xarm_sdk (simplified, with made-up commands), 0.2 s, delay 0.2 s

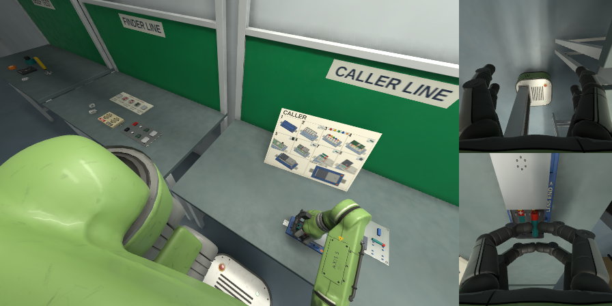R 390 -100 47, 1 25 -97, -100 0 -1, 5, tips 18 -10 131, 18 10 131, -18 6 130, -18 -6 130. L 61 597 96, 0 0 -100, 99 -11 0, 126, tips 18 74 147, 18 -74 147, -18 -74 147, -18 74 147. Base. Camera 96 41 749, 53 32 -78, 52 -85 0
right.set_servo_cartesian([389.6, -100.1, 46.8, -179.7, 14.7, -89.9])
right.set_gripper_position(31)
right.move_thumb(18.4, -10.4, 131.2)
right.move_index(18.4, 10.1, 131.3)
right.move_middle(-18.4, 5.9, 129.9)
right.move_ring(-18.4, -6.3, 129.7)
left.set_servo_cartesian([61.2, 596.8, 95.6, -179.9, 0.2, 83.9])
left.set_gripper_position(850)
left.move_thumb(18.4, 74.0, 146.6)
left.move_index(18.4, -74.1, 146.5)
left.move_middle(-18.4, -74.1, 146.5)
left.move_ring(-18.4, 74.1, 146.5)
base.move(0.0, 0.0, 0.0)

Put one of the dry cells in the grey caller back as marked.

right.set_servo_cartesian([389.7, -99.9, 45.0, -179.7, 14.6, -89.9])
right.set_gripper_position(53)
right.move_thumb(18.4, -12.6, 131.2)
right.move_index(18.4, 12.1, 131.3)
right.move_middle(-18.4, 6.9, 129.9)
right.move_ring(-18.4, -7.4, 129.6)
left.set_servo_cartesian([61.1, 596.9, 95.5, -180.0, 0.1, 83.9])
